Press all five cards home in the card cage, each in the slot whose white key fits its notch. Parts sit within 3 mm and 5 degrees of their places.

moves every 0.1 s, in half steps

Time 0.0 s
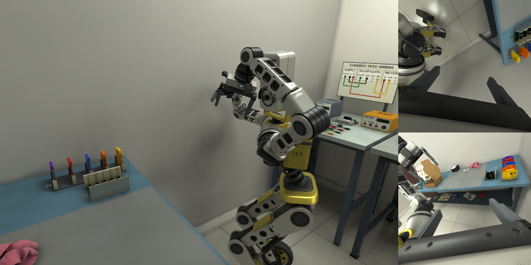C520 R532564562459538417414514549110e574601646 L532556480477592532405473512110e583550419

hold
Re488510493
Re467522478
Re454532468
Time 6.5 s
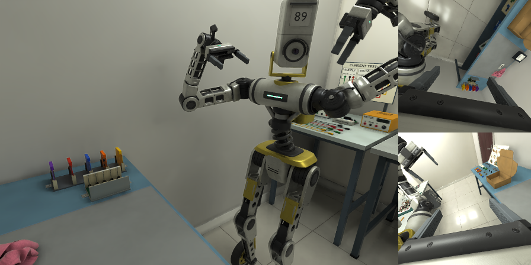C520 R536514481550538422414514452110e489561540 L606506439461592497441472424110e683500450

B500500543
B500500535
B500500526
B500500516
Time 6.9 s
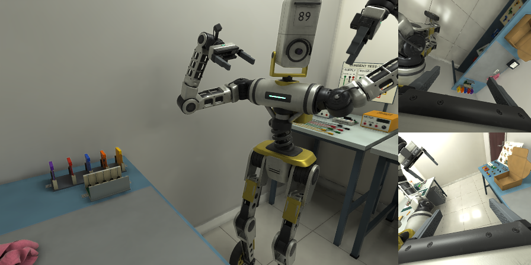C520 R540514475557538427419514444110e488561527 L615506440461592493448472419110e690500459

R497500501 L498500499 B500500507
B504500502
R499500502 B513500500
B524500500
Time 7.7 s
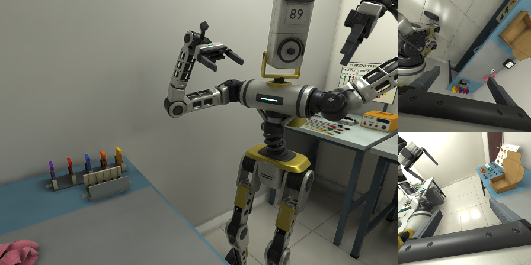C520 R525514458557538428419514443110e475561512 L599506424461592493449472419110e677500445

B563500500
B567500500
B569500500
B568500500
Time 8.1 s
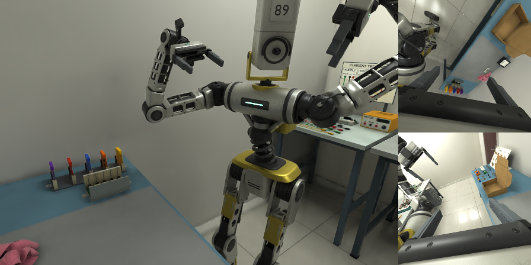C520 R507514440557538428419514443110e455561491 L582506405461592493449472419110e658500425

B566500500
B562500500
B556500500
B549500499
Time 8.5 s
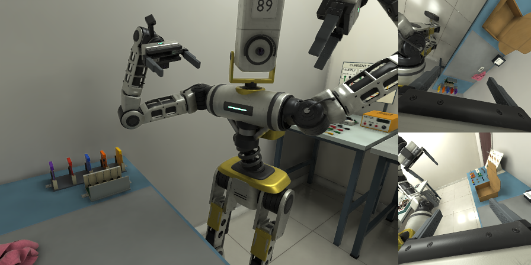C520 R487514418558538428419514443110e437561472 L561506384461592493449473419110e639500406

B542500499
B533500500
B522500501
B511500500
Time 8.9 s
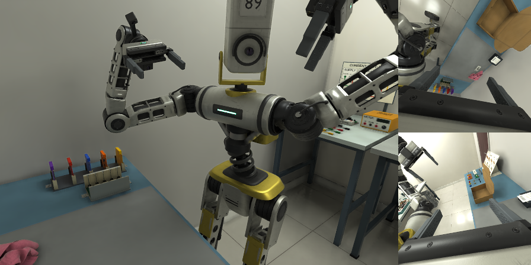C520 R478514409558538428419514443110e427561461 L553506375462592493449473419110e629500395

hold
hold
hold
hold
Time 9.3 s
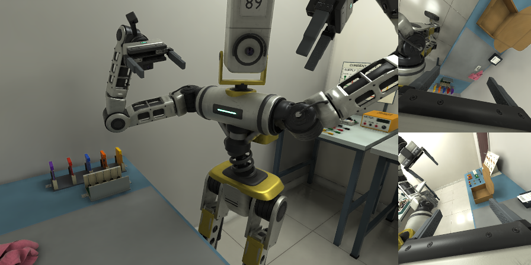C520 R478514410557538428419514443110e426561461 L553506375461592493449472419110e629500394

R496502502502500501460
R480510514506500506460
R460522527513498510460
R439536540516498512467e477496573
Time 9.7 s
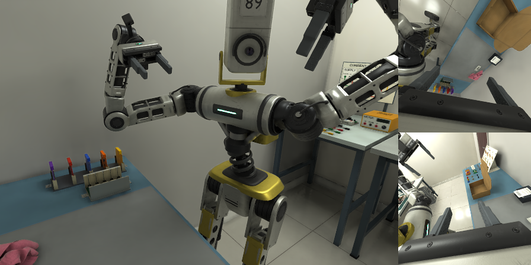C520 R472517413556545431419514443047e425561464 L553506375461592493449473419110e629500394

R424542550517498515500e472494609
R416546555517498515500e478492622
R418548556517498515500e490492610
R419548554517498515500e498488608
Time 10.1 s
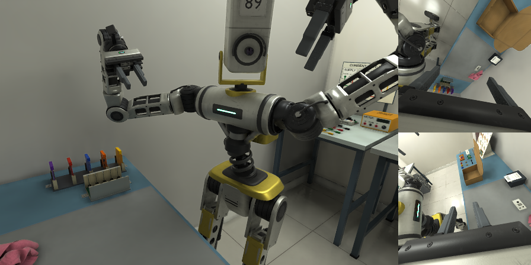C520 R455527425551559437418512444038e420560487 L553506375461592493449473419110e629500394

R419548554517498515500e506478611
R418550556517500515500e512478600
R419548554515498514500e516482582
R420550552515498514500e517478566
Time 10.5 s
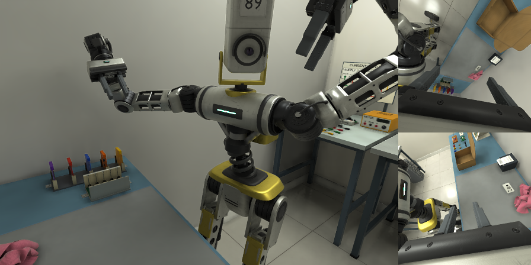C520 R437537436546570445418510444038e422555508 L553506375461592493449473419110e629500394

R420552552517498515500e517480557
R419554554517500515500e515484544
R420554552517498515500e513486533
R421556553517498515500e511492525
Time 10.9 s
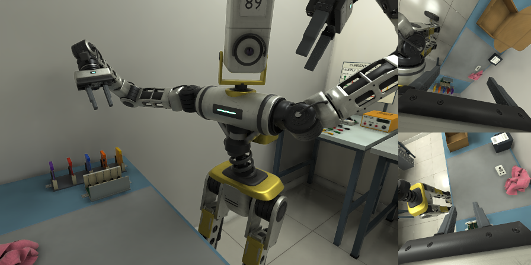C520 R420549447538581455418508444038e426552519 L553506375461592493449473419110e629500394

R423556552517498515500e509498520
R423558552517500515500e508492519
R424558550517500515500e506494513
R424560550517498515500e505498510
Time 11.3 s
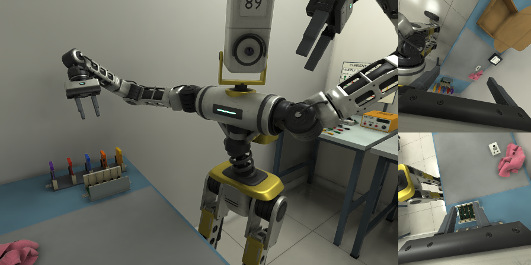C520 R406559457531588464417507444038e428551523 L553506375461592493449472419110e629500394

R424562550517498515500e502502504
R424562550517498515500
R426564549517498515500
R428568546517498515500
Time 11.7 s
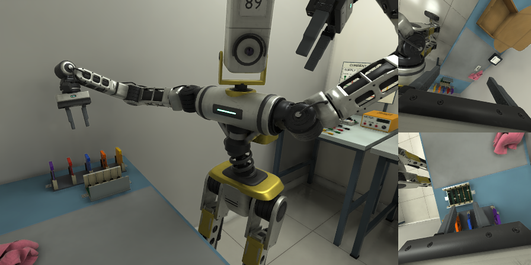C520 R387575469521595477418505443038e428552523 L553506375461592493449472419110e629500394

R429570544516500516500
R431570545516498516500
R432572543517498515500
R433576542517498515500
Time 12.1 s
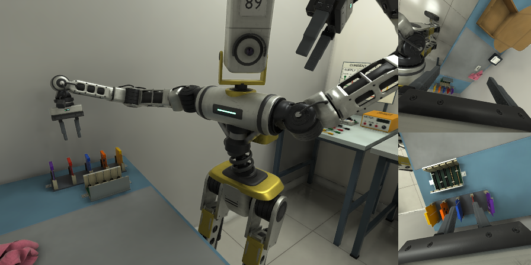C520 R373590479512599489418503443038e427554521 L553506375461592493449472419110e629500394

R437576539516498516500
R448566532516498516500
R462552521515500514500
R478528510508500510500
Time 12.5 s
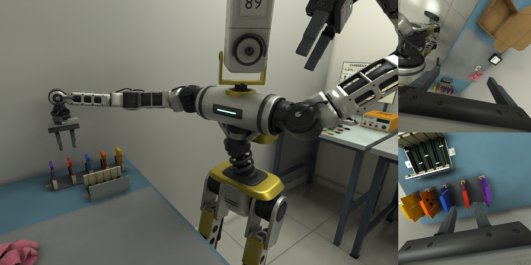C520 R364602485503600499418502442038e426557518 L553506375461592493449472419110e629500394

R492510502
R500500500
R501500498500500500500
R501502498
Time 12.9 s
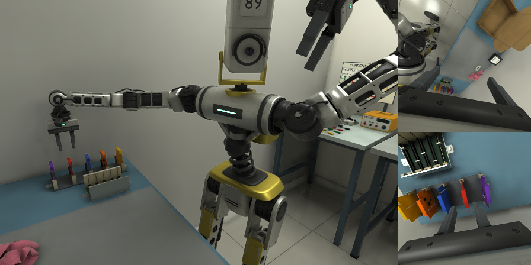C520 R363603485501600500418501442038e426557518 L553506375461592493449473419110e629500394

R499516497
R498534499
R498556499
R497566501
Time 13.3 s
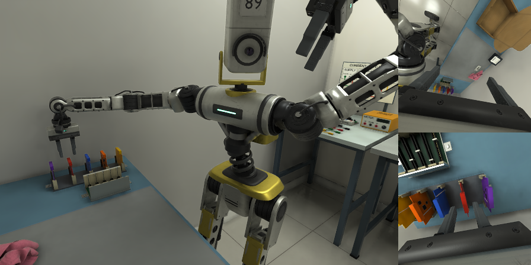C520 R362612485501600500418501442038e426559518 L553506375461592493449473419110e629500394

R500558500
R500542500
R500522500
R500508500
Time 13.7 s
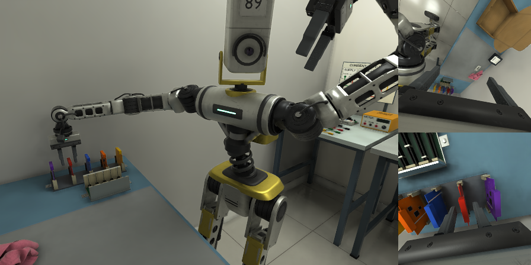C520 R362620485501600500418501442038e426562517 L553506375461592493449473419110e629500394

hold
R500500500503500499462
hold
R500500500500500500500
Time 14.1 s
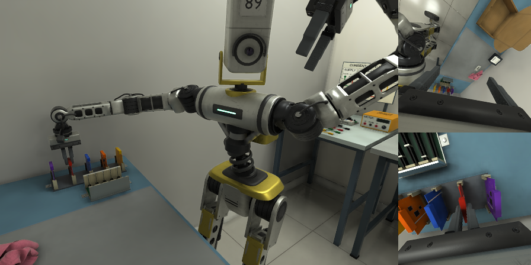C520 R362620485501600501418502442011e426562516 L553506375461592493449473419110e629500394

hold
R500496500
R500478500
R500456500
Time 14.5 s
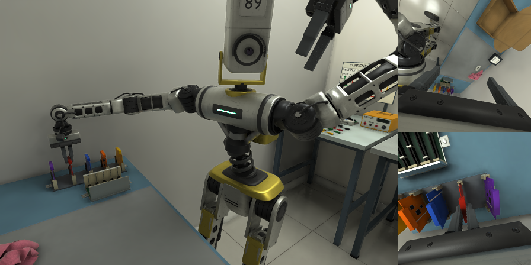C520 R362617485501600501418502442011e426561517 L553506375461592493449473419110e629500394

R500430500
R501420498500508500500
R500444500500546500500
R500480500502588501500
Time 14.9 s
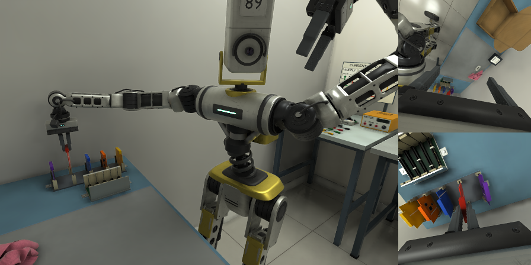C520 R362604485501600501407501462011e426557517 L553506375461592493449473419110e629500394

R500500500502608501500
R500502500502612501500
R500500500500612500500
R500500500502614501500
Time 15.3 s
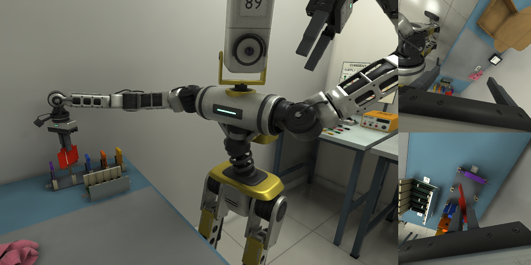C520 R362604485501600501405501532011e426558517 L553506375461592493449473419110e629500394

R500500500502614501500
R500500500502612501500
R500500500501612503500
R500500500502614501500
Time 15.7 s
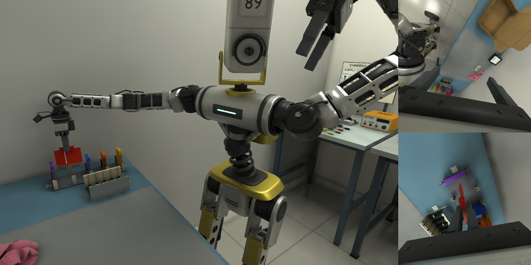C520 R362604485501600501460499592011e426559517 L553506375461592493449473419110e629500394

R500500500502614501500
R502496497502608501500
R516478496502578501500
R534458490499548502500
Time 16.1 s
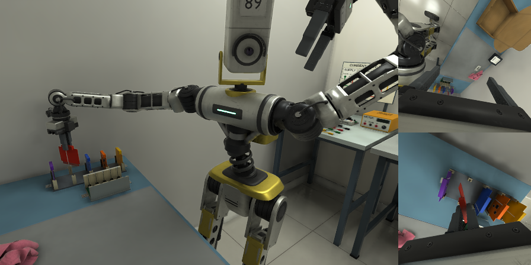C520 R364601484501600501535498594011e426559517 L552506375461592493449473419110e629500394

R563456484499534502500
R588468478498530499500
R600482474498528499500
R604492474499528497500
